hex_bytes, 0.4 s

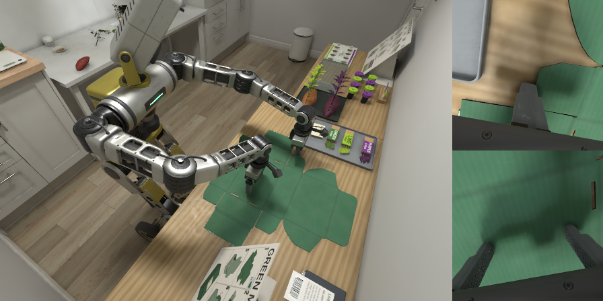R 121 767 515, 0 100 0, -51 0 -86, 100. L 326 766 667, 10 99 -5, -50 1 -86, 0. Base. Camera 1552, 1 75 66, 100 -1 0

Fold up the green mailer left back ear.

8008008008008008001748328F260480B7F77EBFF2800800800
